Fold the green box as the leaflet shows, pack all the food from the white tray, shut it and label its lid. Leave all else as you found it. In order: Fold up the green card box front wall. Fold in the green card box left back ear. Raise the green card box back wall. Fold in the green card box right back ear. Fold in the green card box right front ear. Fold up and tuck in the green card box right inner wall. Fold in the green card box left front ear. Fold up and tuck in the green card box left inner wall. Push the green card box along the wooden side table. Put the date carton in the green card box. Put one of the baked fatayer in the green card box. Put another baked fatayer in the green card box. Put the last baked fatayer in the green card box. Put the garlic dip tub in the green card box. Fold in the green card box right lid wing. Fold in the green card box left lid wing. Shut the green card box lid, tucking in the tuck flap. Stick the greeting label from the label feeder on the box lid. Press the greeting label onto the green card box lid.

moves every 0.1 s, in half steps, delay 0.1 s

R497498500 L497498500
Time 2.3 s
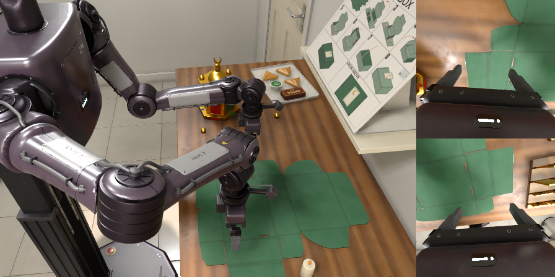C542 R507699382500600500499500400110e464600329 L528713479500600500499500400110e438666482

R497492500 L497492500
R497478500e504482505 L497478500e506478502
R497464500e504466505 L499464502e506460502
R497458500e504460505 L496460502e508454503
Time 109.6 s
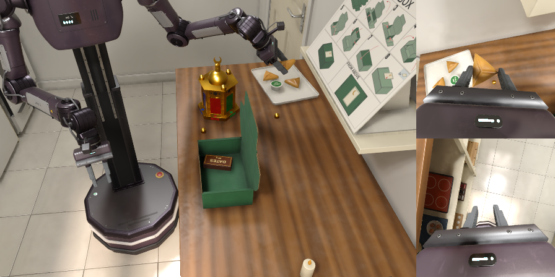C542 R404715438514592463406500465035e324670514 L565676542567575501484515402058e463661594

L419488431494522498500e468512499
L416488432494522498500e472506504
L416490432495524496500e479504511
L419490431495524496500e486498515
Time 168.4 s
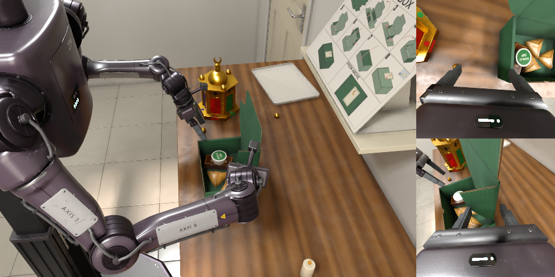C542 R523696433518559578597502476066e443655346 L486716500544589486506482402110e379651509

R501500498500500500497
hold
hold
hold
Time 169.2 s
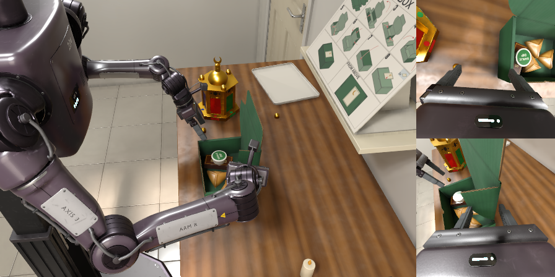C542 R523696433519559578597503475061e443655346 L486716500544589486507482402110e379651509

R500500500500500500497
hold
R500498500500500500497
hold
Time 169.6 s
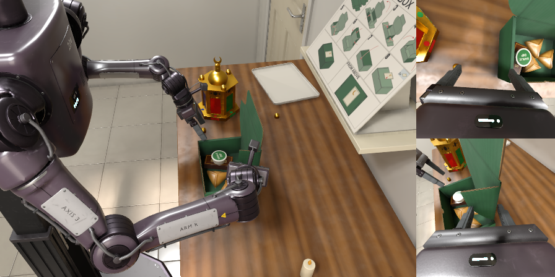C542 R523696433518560578597503476055e443655346 L486716500544589486507482402110e379651509

R500500500501500498497
R498500499
R498500499500502500497
hold
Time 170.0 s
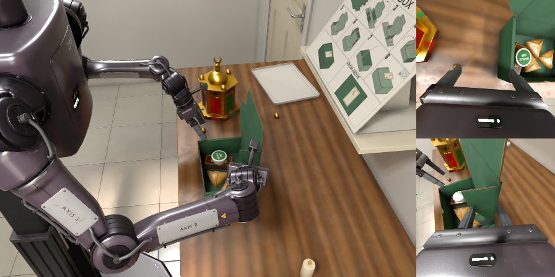C542 R523696433518559579597502476049e443655346 L486716500544589486507482402110e379651509

R499498502500500500497
hold
R499498502500500500497
R497500500
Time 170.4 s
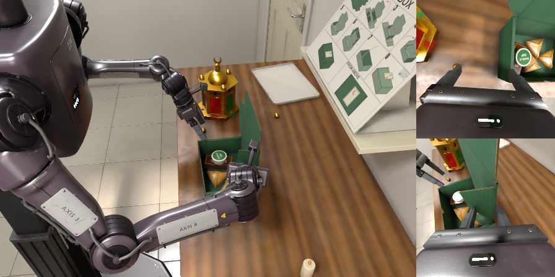C542 R523696433519559578597502475043e443655346 L486716500544589486507482402110e379651509

R497500500500500500497
hold
R497498500500500500497
hold
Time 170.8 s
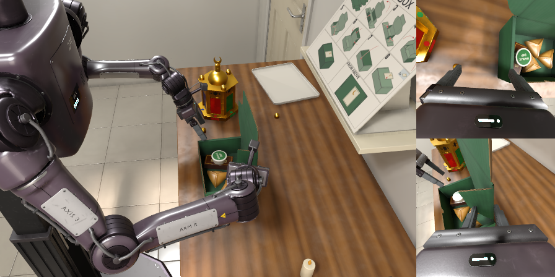C542 R523696433519560578597502475038e443655346 L486716500544589486506482402110e379651509

R499500502500500500497
hold
R499500502500500500497
hold
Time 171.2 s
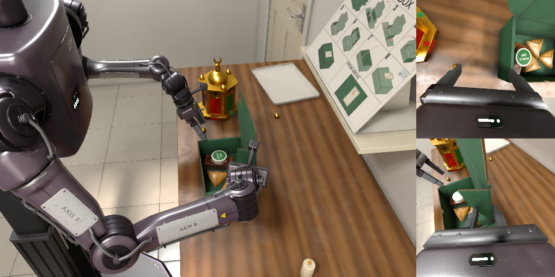C542 R523696433519560578597502475032e443655346 L486716500544589486506482402110e379651509

R497498500502500501497
hold
R497500500500500500497
hold
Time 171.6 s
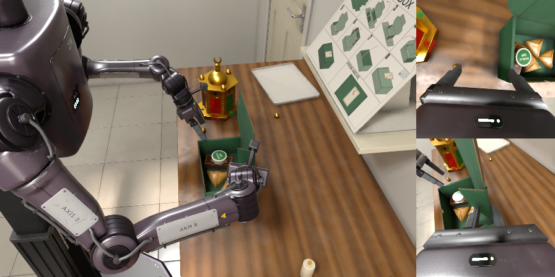C542 R523696433519559578597502475027e443655346 L486716500544589486506482402110e379651509

R496498502500500500497
hold
R496500502502500501497
hold
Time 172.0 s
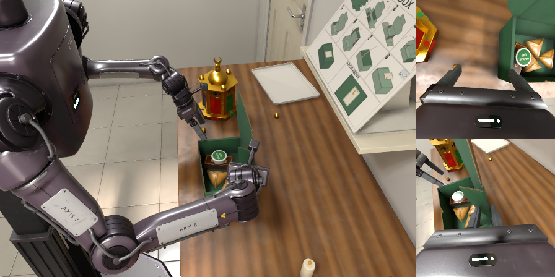C542 R523696433519560578597502475023e443655346 L486716500544589486506482402110e379651509

R496500502500498500497
hold
R495500504502500501497
hold
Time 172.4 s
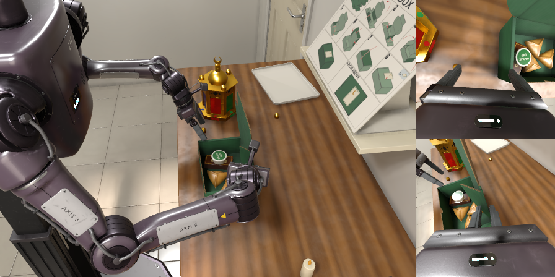C542 R523696433519560578597501475019e443655346 L486716500544589486506482402110e379651509

R495500504502500501497
hold
R494500505502498501497
hold
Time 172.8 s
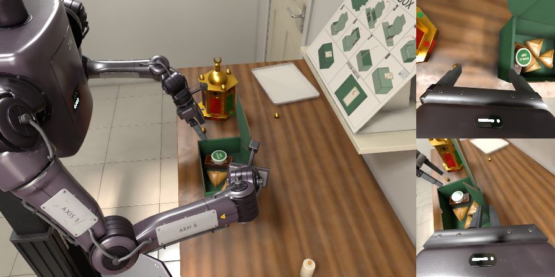C542 R524696433520559578597502474016e443655346 L486716500544589487506482402110e379651509

R494500505499498502497
hold
R494500505502500501497
hold
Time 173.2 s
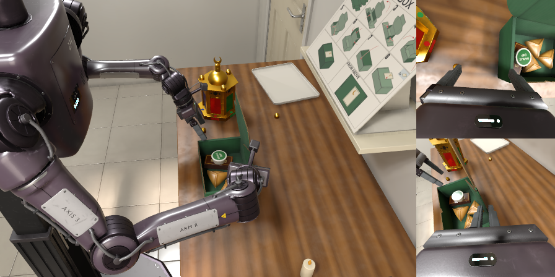C542 R524696433519560578597501475013e443655346 L486716500544589487506482402110e379651509

hold
R497498500500500500500
hold
R497500500
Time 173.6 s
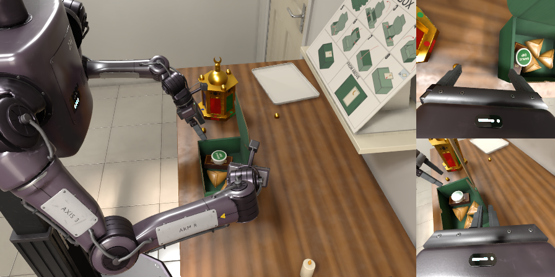C542 R524696432520560578597501475012e443655346 L486716500544589487506482402110e379651509

hold
R498498499500500500500
hold
R497498500500500500497
